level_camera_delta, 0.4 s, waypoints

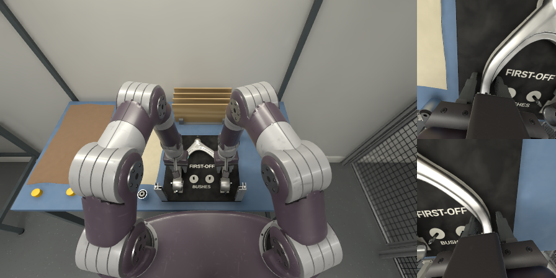R 71 801 379, 0 100 -2, 100 0 9, 42. L -130 800 379, 0 100 0, 100 0 -5, 42. Base. Head 0 56. Camera 835, 0 83 56, 100 0 0

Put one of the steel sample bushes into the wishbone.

R504444500500501500503 L496446499500500500503 B500500500
